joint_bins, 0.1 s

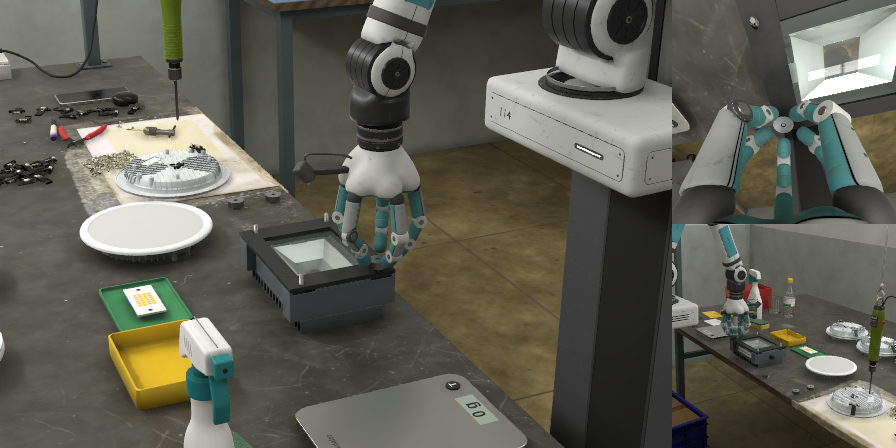R joints -1 18 138 0 23 162, 404 7 99, 0 0 -100, -95 -31 0, 34, tips 0 -25 146, 24 -8 146, 15 20 146, -15 20 146, -24 -7 146. Torso joints 677. Camera 1080 1187 716, -42 -82 -39, -89 46 0

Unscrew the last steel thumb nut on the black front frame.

128 130 128 128 126 128 55 128 128 128 128 128 128 128 128 128 128 128 128 128 128 128 128
